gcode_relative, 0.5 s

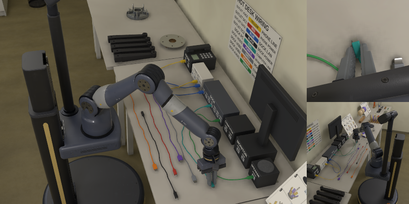R 480 -448 16, 3 -27 -96, -99 -11 -1, 12. Base. Camera -38 -1305 1280, 21 73 -65, 96 -26 2

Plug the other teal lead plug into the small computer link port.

G91 G1 X6.7 Y10.4 Z42.4 A0.1 B0.1 C6.6 S0.0
